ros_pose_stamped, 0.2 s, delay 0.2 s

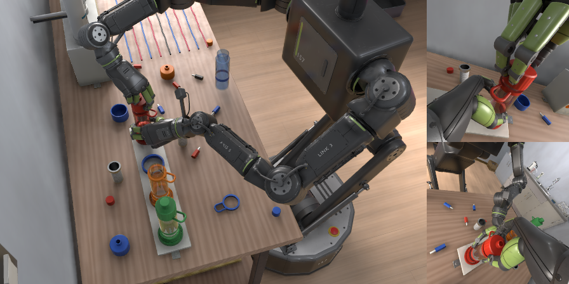R 536 -187 184, 0 0 -100, -50 87 0, 42, tips 16 18 124, 23 74 125, 6 75 125, -10 43 56, -22 42 51. L 538 -185 78, 15 -81 -56, -98 -18 0, 41, tips 15 -18 124, 24 -74 125, 6 -75 126, -10 -43 56, -22 -42 51. Base. Camera 700 644 1120, -25 -53 -81, -90 43 0
right_pose: {position: {x: 0.5356, y: -0.1869, z: 0.1837}, orientation: {x: 0.259, y: -0.966, z: 0.000, w: 0.001}}
right_gripper: {position: 0.0420}
right_thumb: {thumb_x: 0.0159, thumb_y: 0.0175, thumb_z: 0.1244}
right_index: {index_x: 0.0235, index_y: 0.0741, index_z: 0.1252}
right_middle: {middle_x: 0.0060, middle_y: 0.0750, middle_z: 0.1253}
right_ring: {ring_x: -0.0103, ring_y: 0.0433, ring_z: 0.0561}
right_little: {little_x: -0.0222, little_y: 0.0418, little_z: 0.0511}
left_pose: {position: {x: 0.5381, y: -0.1848, z: 0.0775}, orientation: {x: 0.678, y: -0.566, z: 0.361, w: 0.299}}
left_gripper: {position: 0.0413}
left_thumb: {thumb_x: 0.0150, thumb_y: -0.0179, thumb_z: 0.1245}
left_index: {index_x: 0.0239, index_y: -0.0737, index_z: 0.1253}
left_middle: {middle_x: 0.0061, middle_y: -0.0747, middle_z: 0.1256}
left_ring: {ring_x: -0.0100, ring_y: -0.0432, ring_z: 0.0556}
left_little: {little_x: -0.0218, little_y: -0.0419, little_z: 0.0507}
base: {forward: 0.0000, left: 0.0000, turn_left: 0.000}

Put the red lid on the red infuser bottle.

right_pose: {position: {x: 0.5356, y: -0.1876, z: 0.1768}, orientation: {x: 0.259, y: -0.966, z: 0.000, w: 0.001}}
right_gripper: {position: 0.0270}
right_thumb: {thumb_x: 0.0169, thumb_y: 0.0415, thumb_z: 0.1194}
right_index: {index_x: 0.0227, index_y: 0.0627, index_z: 0.1234}
right_middle: {middle_x: 0.0055, middle_y: 0.0637, middle_z: 0.1221}
right_ring: {ring_x: -0.0106, ring_y: 0.0427, ring_z: 0.0556}
right_little: {little_x: -0.0216, little_y: 0.0414, little_z: 0.0510}
left_pose: {position: {x: 0.5381, y: -0.1847, z: 0.0777}, orientation: {x: 0.678, y: -0.566, z: 0.361, w: 0.299}}
left_gripper: {position: 0.0267}
left_thumb: {thumb_x: 0.0168, thumb_y: -0.0416, thumb_z: 0.1192}
left_index: {index_x: 0.0227, index_y: -0.0625, index_z: 0.1232}
left_middle: {middle_x: 0.0063, middle_y: -0.0624, middle_z: 0.1214}
left_ring: {ring_x: -0.0102, ring_y: -0.0435, ring_z: 0.0554}
left_little: {little_x: -0.0214, little_y: -0.0419, little_z: 0.0506}
base: {forward: 0.0000, left: 0.0001, turn_left: 0.000}
